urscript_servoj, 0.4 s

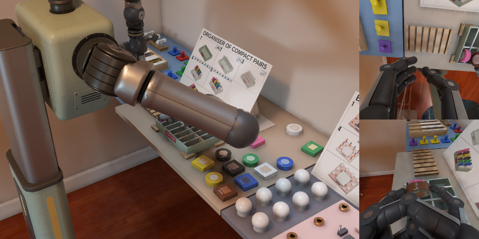R joints 59 42 -98 114 -18 -5 142, 413 71 85, 8 83 -55, 100 -7 4, 48, tips 0 -35 139, 23 -42 46, 0 31 148, -23 -43 43. L joints 116 59 -125 129 -73 2 -113, 405 292 166, 0 0 -100, 1 -100 0, 10, tips 0 15 145, 23 -13 147, 0 -13 147, -23 -13 146. Torso joints 775. Base. Camera -323 -1212 1020, 43 72 -55, 85 -53 -3
servoj([1.0334, 0.7341, -1.7024, 1.9811, -0.3197, -0.0857, 2.4726]) # right
rq_move(157) # right
set_thumb([0.000, -0.035, 0.139]) # right
set_index([0.023, -0.042, 0.046]) # right
set_middle([0.000, 0.031, 0.148]) # right
set_ring([-0.023, -0.043, 0.043]) # right
servoj([2.0205, 1.0336, -2.1730, 2.2520, -1.2671, 0.0417, -1.9781]) # left
rq_move(235) # left
set_thumb([0.000, 0.015, 0.145]) # left
set_index([0.023, -0.013, 0.147]) # left
set_middle([0.000, -0.013, 0.147]) # left
set_ring([-0.023, -0.013, 0.146]) # left
set_torso([0.775])
set_base([0.000, 0.000, 0.0000])

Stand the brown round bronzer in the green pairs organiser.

servoj([1.0189, 0.7246, -1.7107, 1.9600, -0.3045, -0.0813, 2.4544]) # right
rq_move(187) # right
set_thumb([0.000, -0.029, 0.138]) # right
set_index([0.023, -0.039, 0.042]) # right
set_middle([0.000, 0.017, 0.144]) # right
set_ring([-0.023, -0.040, 0.039]) # right
set_thumb([0.000, 0.014, 0.145]) # left
set_ring([-0.023, -0.012, 0.146]) # left
set_base([0.000, 0.000, -0.0002])
